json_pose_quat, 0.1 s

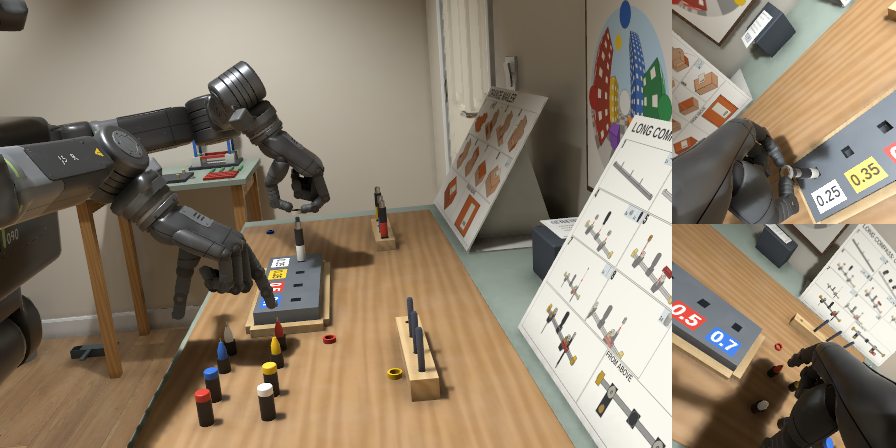R 414 -189 79, 1 0 -100, 100 0 1, 72, tips 15 -12 123, 16 106 123, 6 44 74, -10 40 66, -21 39 60. L 495 101 121, -17 10 -98, -99 -1 17, 4, tips 17 -33 106, 18 -60 107, 6 -44 69, -10 -41 61, -21 -40 55. Base. Camera 581 -996 371, -2 97 -24, 100 0 -10
{"right": {"position": [0.414, -0.189, 0.079], "rotation": [0.004, 0.706, 0.708, 0.006], "gripper": 0.072, "thumb": [0.015, -0.012, 0.123], "index": [0.016, 0.106, 0.123], "middle": [0.006, 0.044, 0.074], "ring": [-0.010, 0.040, 0.066], "little": [-0.021, 0.039, 0.060]}, "left": {"position": [0.495, 0.101, 0.121], "rotation": [0.024, 0.704, -0.704, -0.095], "gripper": 0.004, "thumb": [0.017, -0.033, 0.106], "index": [0.018, -0.060, 0.107], "middle": [0.006, -0.044, 0.069], "ring": [-0.010, -0.041, 0.061], "little": [-0.021, -0.040, 0.055]}, "base": [0.000, 0.000, 0.000]}

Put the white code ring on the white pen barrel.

{"right": {"index": [0.015, 0.106, 0.123], "middle": [0.006, 0.043, 0.074]}, "left": {"position": [0.495, 0.101, 0.118], "rotation": [0.023, 0.704, -0.703, -0.096], "gripper": 0.003, "thumb": [0.017, -0.034, 0.105], "index": [0.018, -0.058, 0.107], "ring": [-0.010, -0.041, 0.062]}}
